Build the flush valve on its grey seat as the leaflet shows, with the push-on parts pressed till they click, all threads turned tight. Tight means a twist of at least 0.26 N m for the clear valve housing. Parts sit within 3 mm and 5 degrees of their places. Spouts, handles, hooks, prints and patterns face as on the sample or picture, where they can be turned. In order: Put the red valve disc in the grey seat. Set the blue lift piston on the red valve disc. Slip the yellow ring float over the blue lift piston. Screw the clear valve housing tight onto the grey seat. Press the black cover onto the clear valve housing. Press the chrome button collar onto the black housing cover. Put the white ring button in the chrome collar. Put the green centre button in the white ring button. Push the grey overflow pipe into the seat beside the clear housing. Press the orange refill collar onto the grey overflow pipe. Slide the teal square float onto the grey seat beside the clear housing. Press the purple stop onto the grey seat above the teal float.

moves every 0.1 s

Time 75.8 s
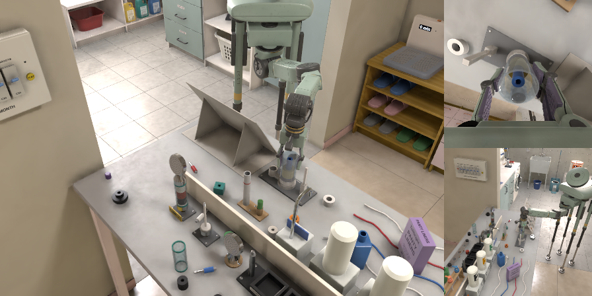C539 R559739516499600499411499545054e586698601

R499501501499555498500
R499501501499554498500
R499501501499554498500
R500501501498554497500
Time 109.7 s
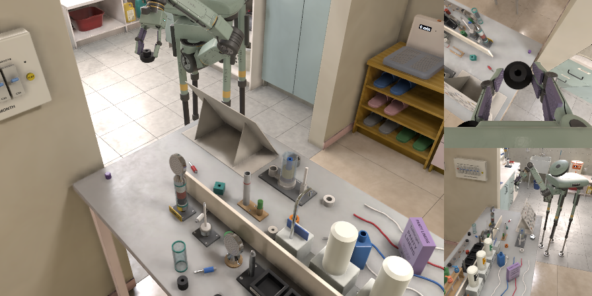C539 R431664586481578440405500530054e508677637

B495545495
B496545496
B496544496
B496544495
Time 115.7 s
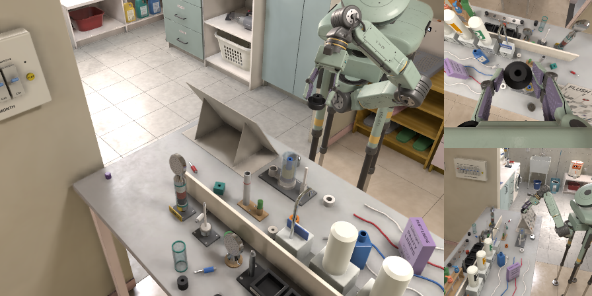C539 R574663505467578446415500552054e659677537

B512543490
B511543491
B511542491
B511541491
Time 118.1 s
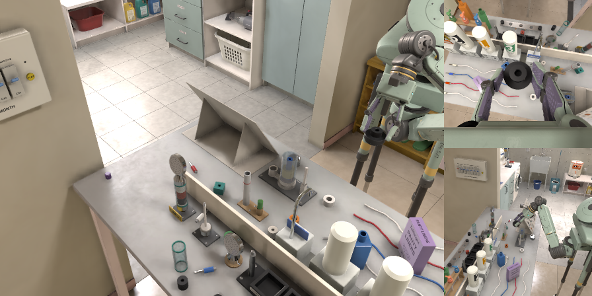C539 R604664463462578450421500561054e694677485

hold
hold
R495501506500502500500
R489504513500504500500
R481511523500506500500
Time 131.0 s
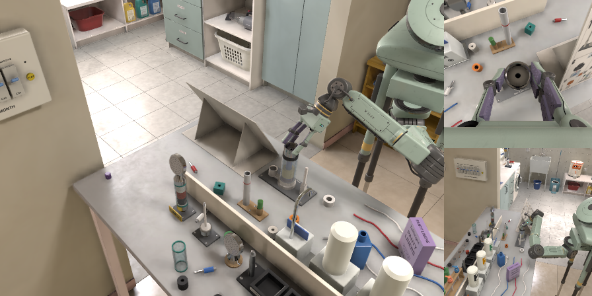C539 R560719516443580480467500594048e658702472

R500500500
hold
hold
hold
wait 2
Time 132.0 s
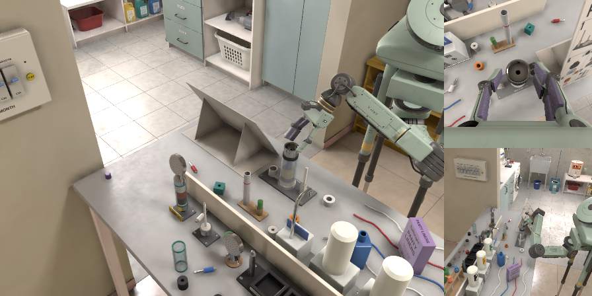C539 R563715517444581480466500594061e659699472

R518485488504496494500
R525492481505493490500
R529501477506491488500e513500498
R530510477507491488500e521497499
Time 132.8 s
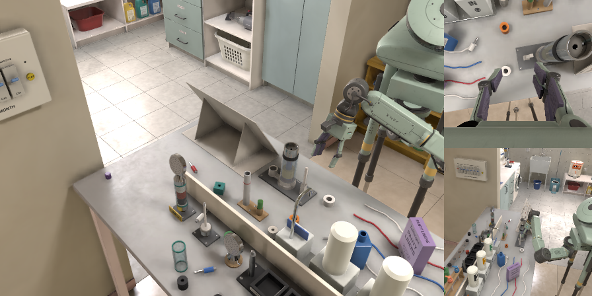C539 R587721499476596486445498584060e676698471

R521543485505494492500e525504500
R516543489503495494500
R510542492502497496500
R505536496501498497500
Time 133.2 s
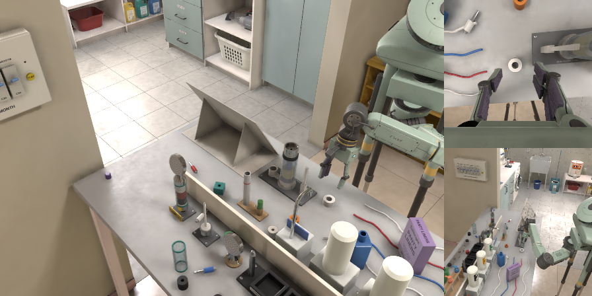C539 R594740494487599490439500579061e684703470

R503527499
R501516500
R500508500
hold
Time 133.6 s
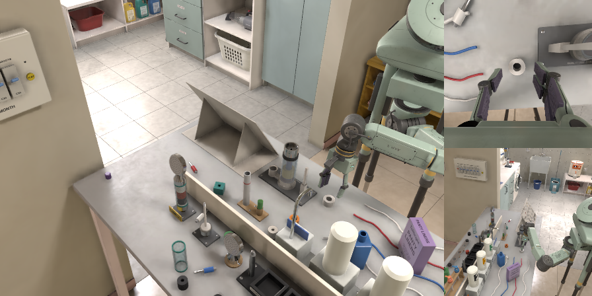C539 R594748494488599490438500579061e685707469

hold
hold
hold
R499505498
R499512497
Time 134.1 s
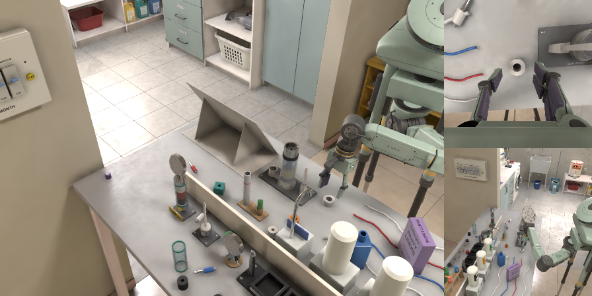C539 R594749493488599490438500579060e685707469

R500518497
R500520499
R500516500
R500511500
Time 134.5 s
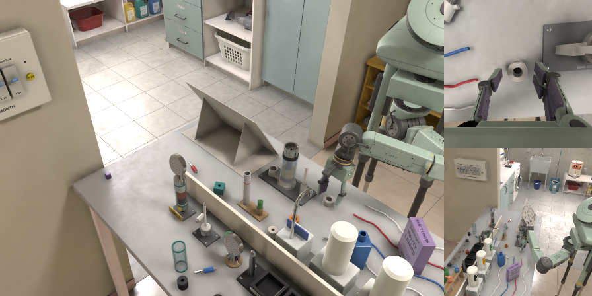C539 R594757493488599490438500579061e686711468

hold
hold
R500500500500500500472
hold
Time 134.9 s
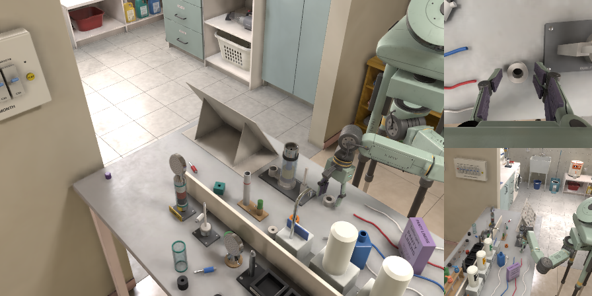C539 R594758493488599490438500579059e686711468

hold
hold
hold
hold
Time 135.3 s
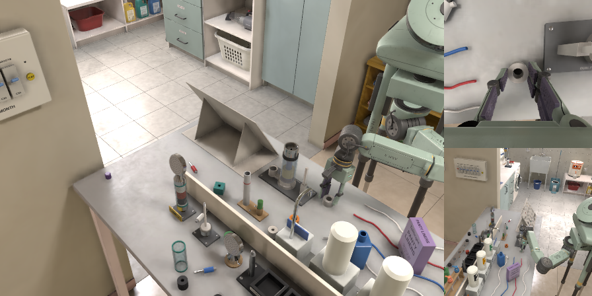C539 R594758493488599490438500579038e686711468

hold
hold
hold
hold
R500492500
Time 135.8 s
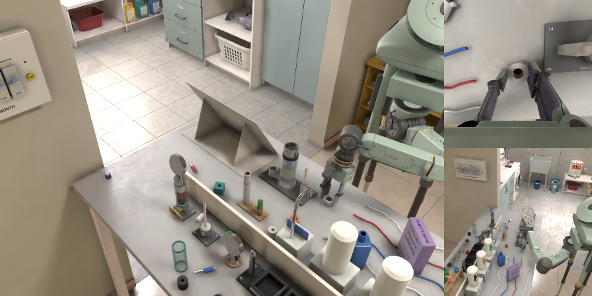C539 R594758493488599490438500579038e686711468

R500481500
R499466501
R498456502500501500500e493481504
R496449503e489478505
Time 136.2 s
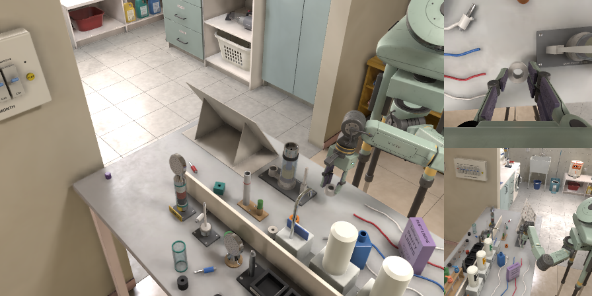C539 R594745493488599490439500579038e684705470

R493448504500502500500
R489449507500503500500
R486451510500504500500
R481455513500505500500
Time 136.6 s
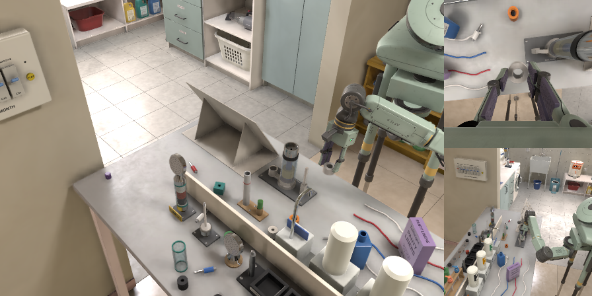C539 R588720497487599491443500582038e677693473

R475458516500507500500
R469465521500509500500
R464473524500510500500
R460484527500510501500e456490513
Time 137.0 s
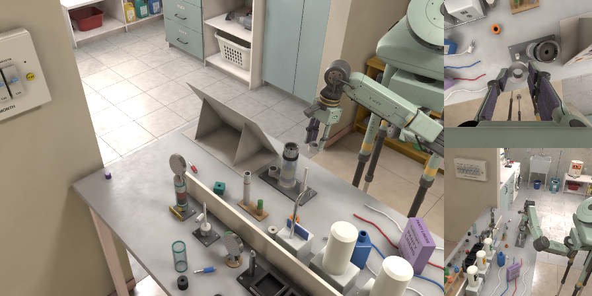C539 R574705506487599493455500589038e661684479

R459494527500511501500e457496513
R464503524499510501500e465500511
R472510519499508501500
R485513510500504501500
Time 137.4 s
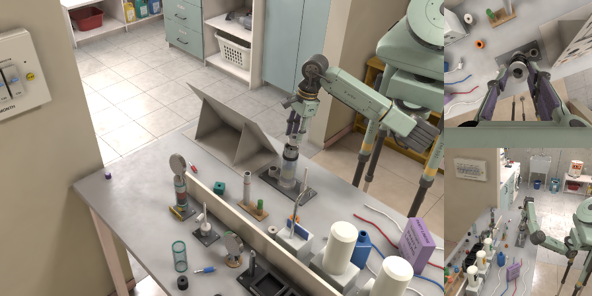C539 R560707516486599494467501594038e645683484

R496513502
R500509499
hold
hold
hold
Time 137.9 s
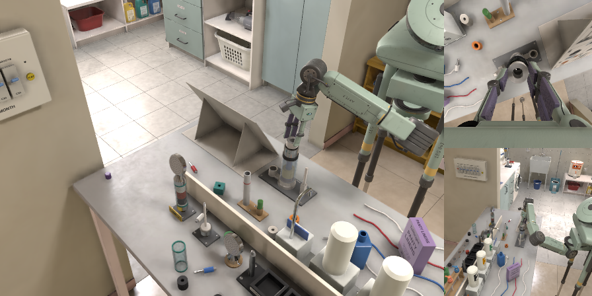C539 R560710516485599495467500594038e644685483

R500502500
R499506500500500499500
R499508500
R500508500
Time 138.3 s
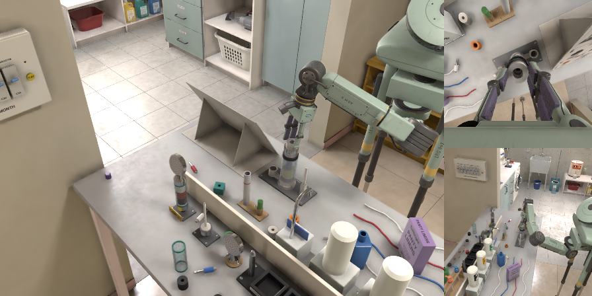C539 R560712516486599495467500594038e644685483

R501507500
R500506500
hold
hold
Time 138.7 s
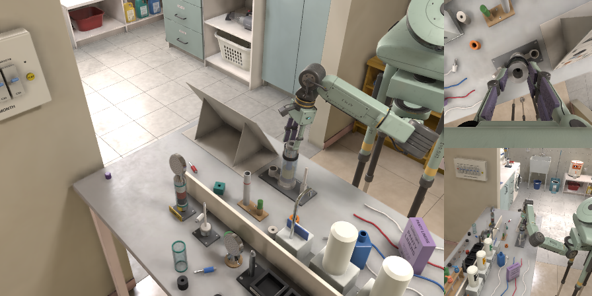C539 R560714516486599495467500594038e644686482

R500501500500500499512
R500500500
hold
R500499500
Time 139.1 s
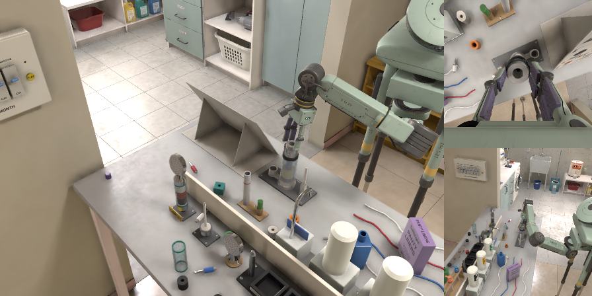C539 R560714516487599495467501594049e644686483

hold
hold
hold
hold
R500492500
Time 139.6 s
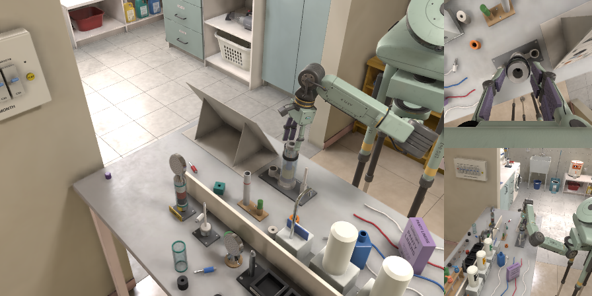C539 R560714516487599495467501594050e644686483

R499484499
R493482491500497500500
R486486481500494500486
R477491469501490499500
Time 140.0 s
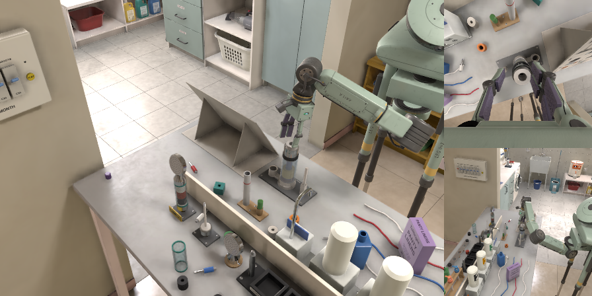C539 R556707511487599494461500592049e642683485

R471496462501488499500
R468503459500487499500
R469509460500487500500
R470518460500487500500
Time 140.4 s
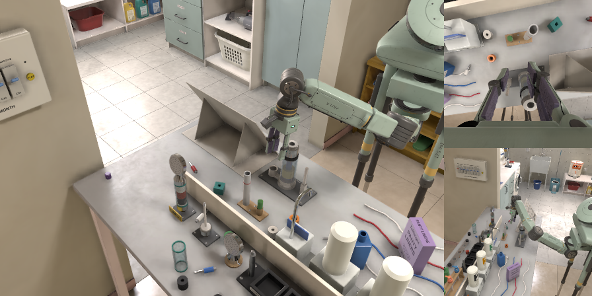C539 R542709493490599494444499583036e632684490

R473526464500488500500
R477535470499490500500
R482541476499492500500
R488543484500495500500
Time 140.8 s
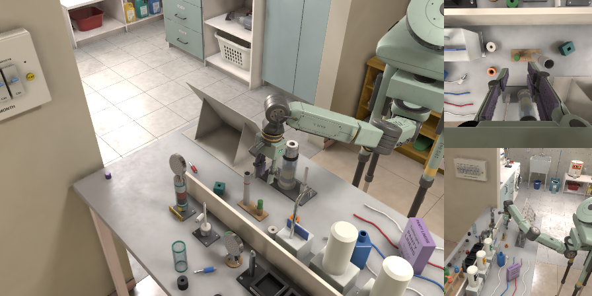C539 R533724481493599493433500574036e623691492

R493540491500497501500
R497530496
R499519499
R499508500
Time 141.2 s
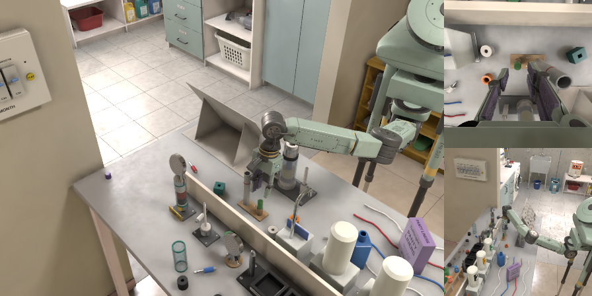C539 R531735480492599493432499573036e624697488

hold
hold
hold
R500506500
R499512499500500499500
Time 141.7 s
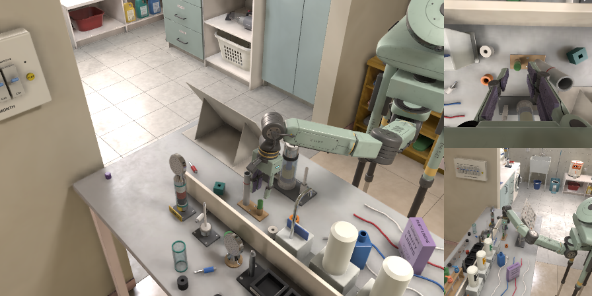C539 R531737480492599493432499573036e624698488

R499518499
R499520500
R500517500
R501511500
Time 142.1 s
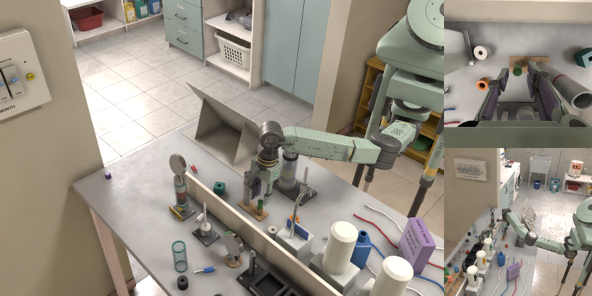C539 R531745479493599493432500573036e624702486

R500505500
hold
R500500500
R500500500500500500475
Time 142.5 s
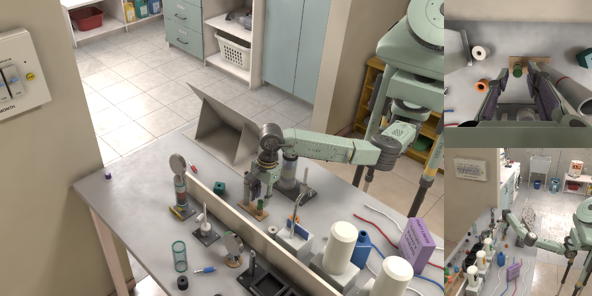C539 R531746479493599493432500573036e624702486

hold
hold
hold
hold
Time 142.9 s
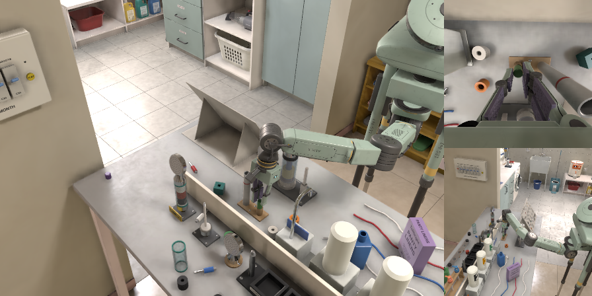C539 R531746479493599493432500573017e624702486

hold
hold
R500500500500500500494
hold
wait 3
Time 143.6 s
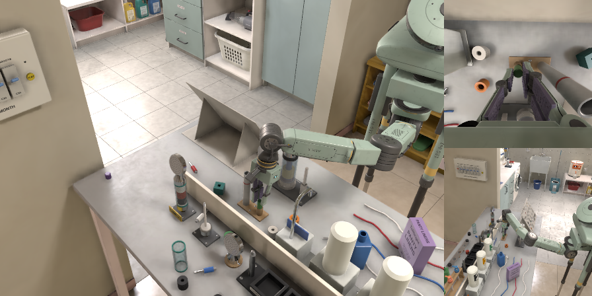C539 R531746479493599493432500573017e624702486

R500491500
R500481500
R501469502
R503461503500501500500
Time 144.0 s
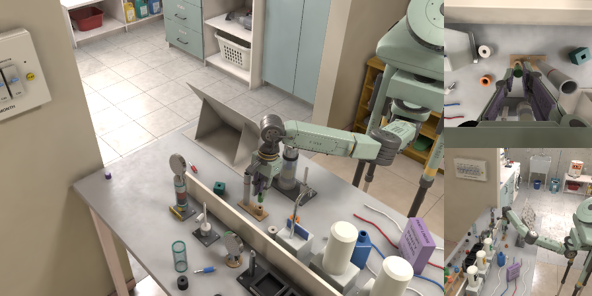C539 R531738480493599493432500573017e624699488

R507455508499503500500
R511452515500505500500
R516453522500507500500
R519457525500508499500
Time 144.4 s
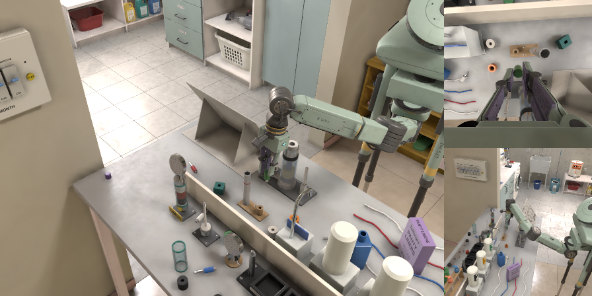C539 R537715487491599493438500579017e626689491

R522461529500509499500e512483502
R524465532500510500500
R526469534500511500500
R528472536501512499500
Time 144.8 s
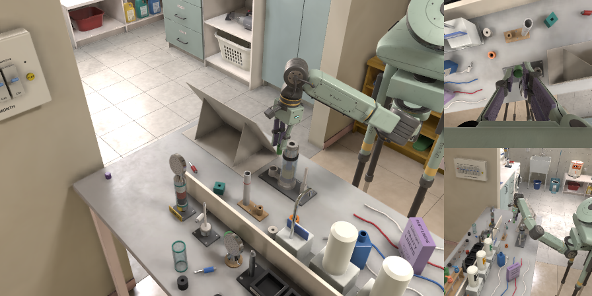C539 R548700501490599494451501587017e633681492

R529478538501512499500
R527487536501512499500
R522499529501509499500
R514510518501506499500
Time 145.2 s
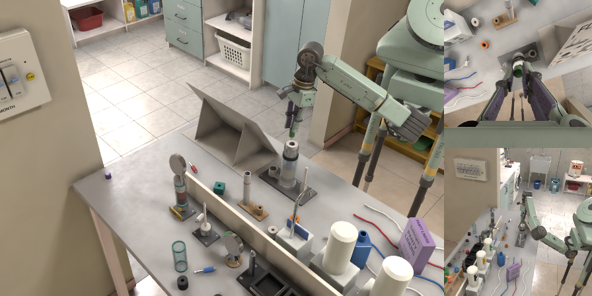C539 R559696515490599495465501594017e640678490

R507515509
R502514503
R500509500
hold
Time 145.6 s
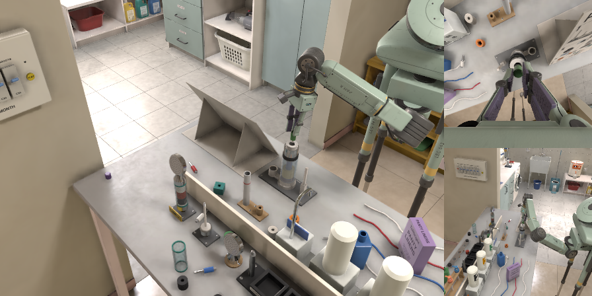C539 R560701516490599496467500594017e641680488

R500501500
hold
R500501500
R499506499
R499512499501500499500
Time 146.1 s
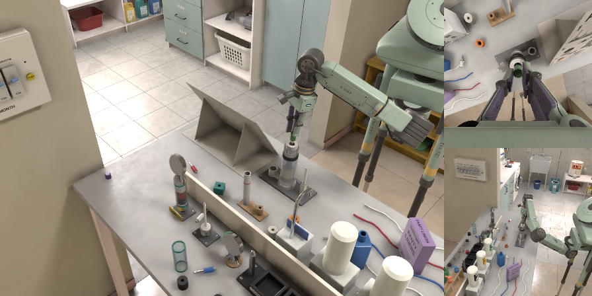C539 R560702516490599496467500594017e641680487

R499516499
R499517499
R500514500
R500511500
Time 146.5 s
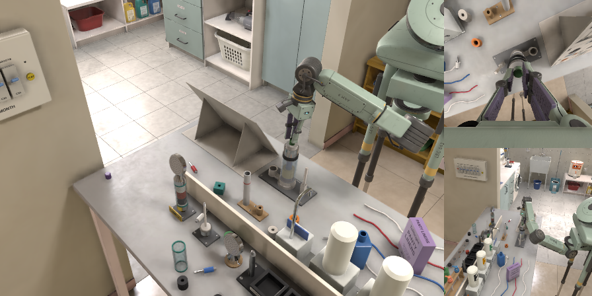C539 R559709516491600497467500594017e641684485

R500509500
R500507500
hold
R500502500
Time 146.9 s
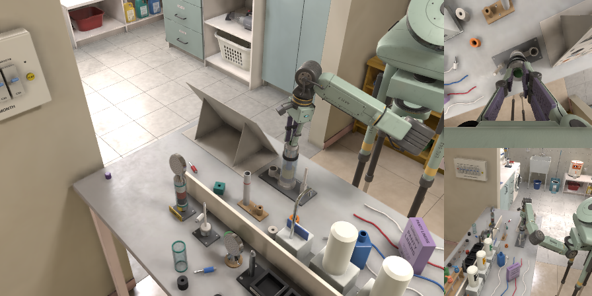C539 R559712516491600497467500594017e642685484

hold
hold
R500501500501500499512
R500500500
hold
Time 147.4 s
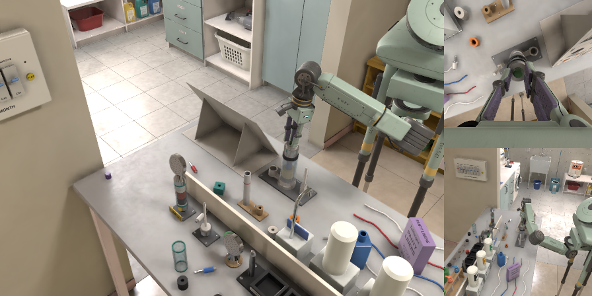C539 R559712516492600498467499594025e642685484

hold
R500499500
hold
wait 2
R500493500
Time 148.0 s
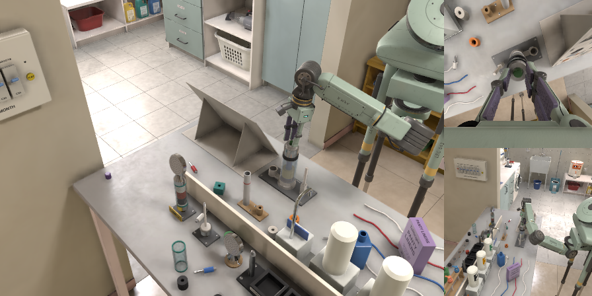C539 R559712516492600498467499594029e642685484

R499485500
R496480498499500502500
R491480494498500505517
R481486487496499509500
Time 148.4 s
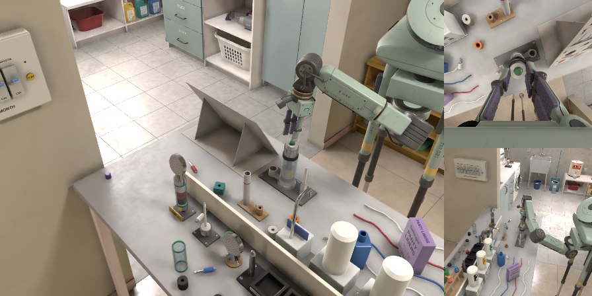C539 R557704515488599497467499594029e641681487

R472494482495498512500e498503500
R467501479494499514500e498508496
R464506477493499516500e497516491
R464510477493498517500e495523488
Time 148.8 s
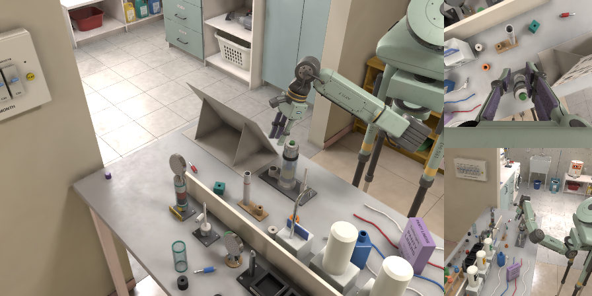C539 R546703507472595489465500594029e639685485

R464513478493498516500e498522489
R464515478493499516500
R465517478493499516500
R469519479494499515500
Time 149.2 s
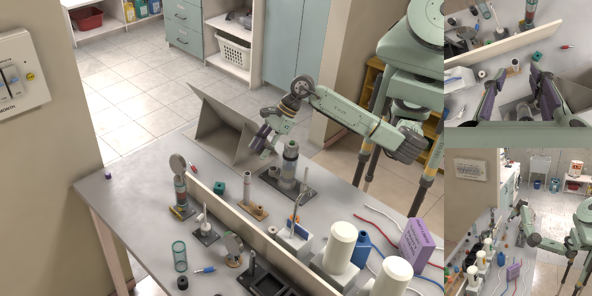C539 R528709497449583478462501593046e638693481

R474520483495499513500
R483516490497499509500
R491512495499500505500
R497507498
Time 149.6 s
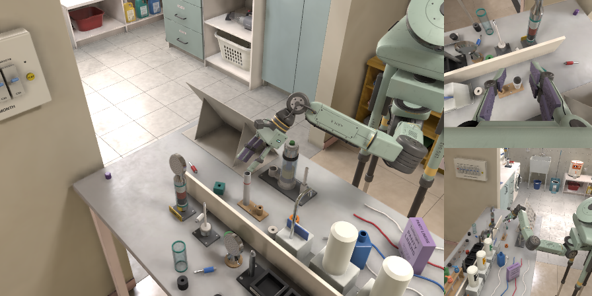C539 R520716492439575474461500592046e639699479

hold
hold
hold
R499507499
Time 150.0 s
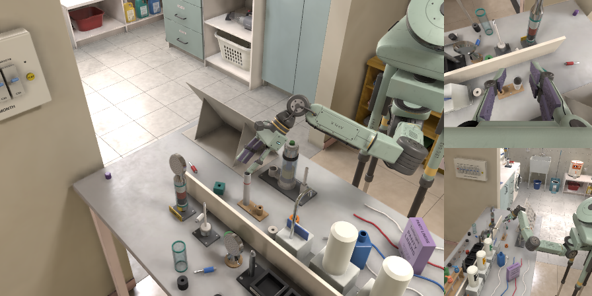C539 R520717491438574474462500592046e639699478

R499515499499500500500
R499523499
R500529500
R500530499
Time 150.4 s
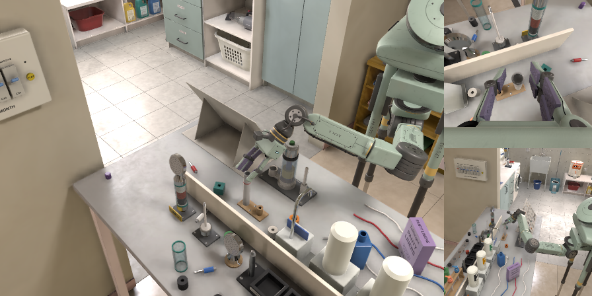C539 R520728491438574474462501592046e640703477

R500526500
R501519500
R500511500
R500506500
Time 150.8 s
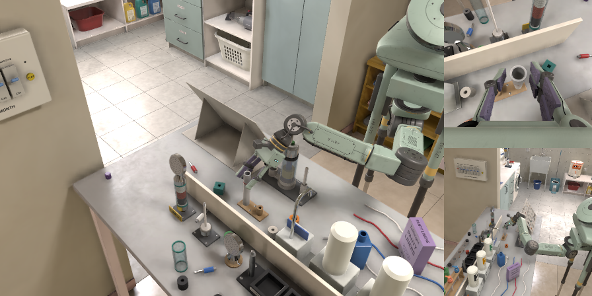C539 R520735491438574474462501592046e641707475

hold
hold
R500500500500500500464
hold
R500500500
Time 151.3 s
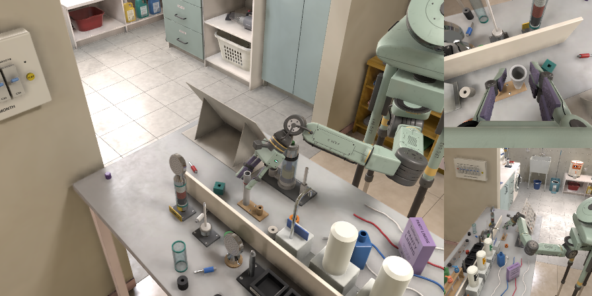C539 R520736491438574474462501592041e641708475

hold
hold
hold
hold
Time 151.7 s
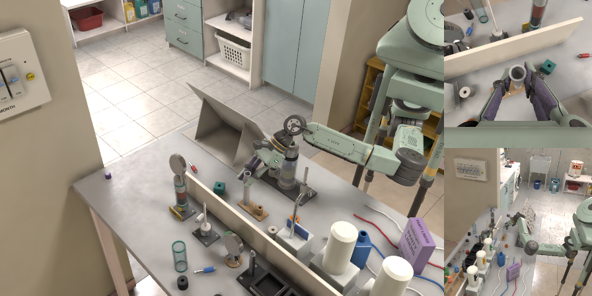C539 R520736491438574474462501592023e641708475

hold
hold
hold
hold
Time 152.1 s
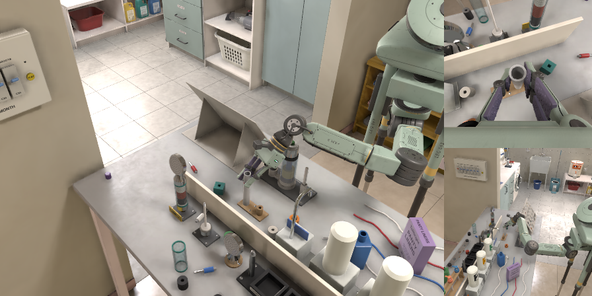C539 R520736491438574474462501592022e641708475

hold
R500491500
R501481501
R504477506500499499500
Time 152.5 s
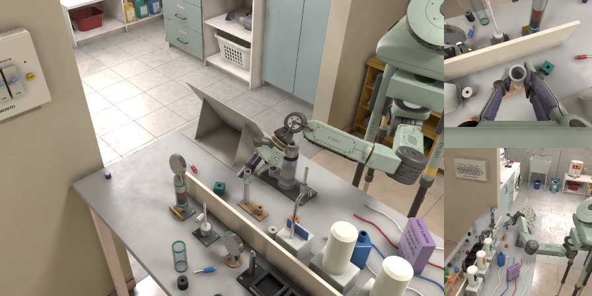C539 R520732491438574474462501592022e641706476

R509477514501498497500
R518478527502494493500
R525481538502490490500e487476515
R528484545500487493500e482486514
